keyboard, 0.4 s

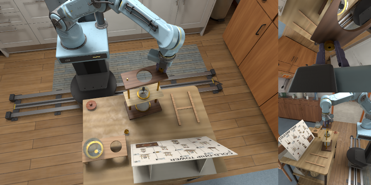R 115 674 507, 0 100 1, -91 0 41, 23. Base. Camera 1742, 0 87 50, 100 0 0

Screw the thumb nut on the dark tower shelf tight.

> a8 s6 e48 x10
